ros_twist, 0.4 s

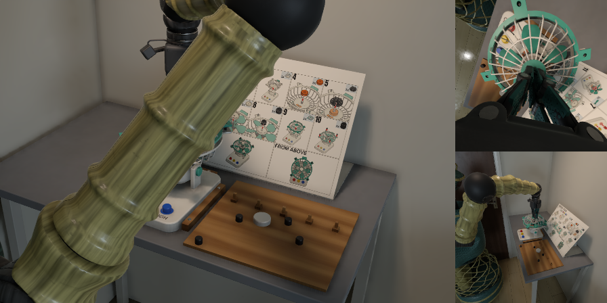R 640 -239 1037, 0 -1 -100, 100 8 0, 5. Camera -397 -619 1543, 84 22 -49, 28 -96 4

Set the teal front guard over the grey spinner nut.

twist: {linear: {x: -0.001, y: 0.000, z: -0.031}, angular: {x: 0.00, y: 0.00, z: 0.00}}
gripper: {position: 0.000}
